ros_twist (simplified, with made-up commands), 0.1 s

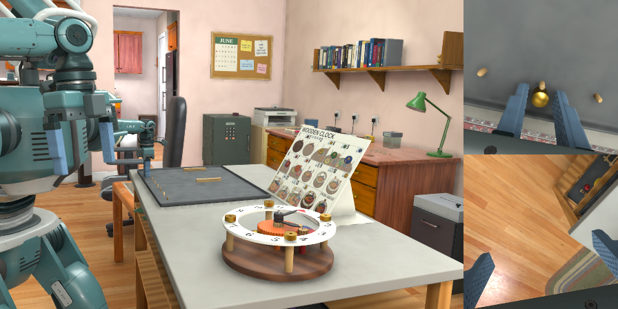R 363 -199 283, 12 0 -99, 0 100 0, 110. L -124 737 19, 0 0 -100, 68 -73 0, 28. Base. Camera 845 -752 424, -35 92 -17, 93 36 3

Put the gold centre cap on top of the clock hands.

right_twist: {linear: {x: 0.000, y: 0.000, z: 0.000}, angular: {x: 0.00, y: 0.00, z: 0.00}}
right_gripper: {position: 0.110}
left_twist: {linear: {x: -0.001, y: 0.001, z: -0.003}, angular: {x: 0.00, y: 0.00, z: 0.00}}
left_gripper: {position: 0.000}
cmd_vel: {linear: {x: 0.000, y: 0.000}, angular: {z: 0.00}}
